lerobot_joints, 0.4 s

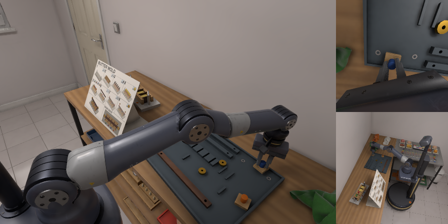R joints 23 81 15 0 84 -43, 690 -273 46, 0 0 -100, -34 94 0, 20. Torso joints 575. Base. Camera 69 -404 649, 55 61 -57, 74 -67 0
{"j1.pos": 23.5, "j2.pos": 81.0, "j3.pos": 15.2, "j4.pos": 0.1, "j5.pos": 83.8, "j6.pos": -43.5, "grip.pos": 19, "t1.pos": 574.9, "forward.pos": 0.0, "left.pos": 0.0, "turn_left.pos": 0.0}

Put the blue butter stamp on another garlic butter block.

{"j1.pos": 19.0, "j2.pos": 70.4, "j3.pos": 26.4, "j4.pos": 0.1, "j5.pos": 83.2, "j6.pos": -39.0, "grip.pos": 10, "t1.pos": 574.9, "forward.pos": 0.0, "left.pos": 0.2, "turn_left.pos": 0.0}
